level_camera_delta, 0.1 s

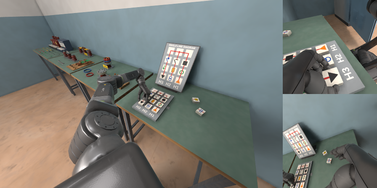R 412 174 105, -65 45 61, 74 20 64, 96, tips 15 -12 123, 21 106 124, 4 106 125, -13 107 122, -28 104 102. L -11 511 513, -28 87 -41, -79 4 62, 24, tips 16 -20 124, 15 -74 125, 6 -45 62, -10 -43 56, -22 -42 51. Base. Head 57 39. Camera 547, -2 64 76, 100 3 0

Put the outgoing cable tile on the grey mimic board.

R500500500 L501504500499500505485t501482496i501519496m500500500r500500499l500500500 B500500500 E499500
